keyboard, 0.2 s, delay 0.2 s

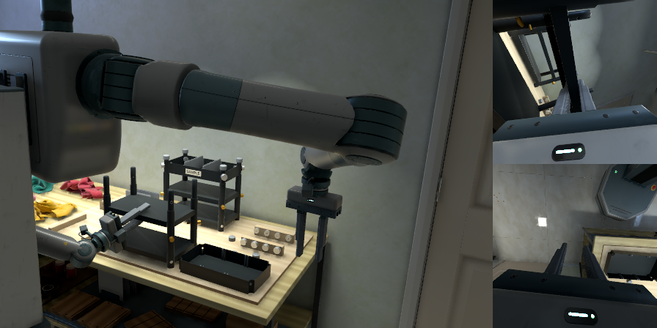R 184 495 994, 0 100 0, -86 0 51, 40. L -318 552 1385, 59 -29 75, -13 -95 -27, 19. Base. Camera 1511, 1 26 97, 100 -5 0

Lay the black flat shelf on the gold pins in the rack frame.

L> a1 f8 x19
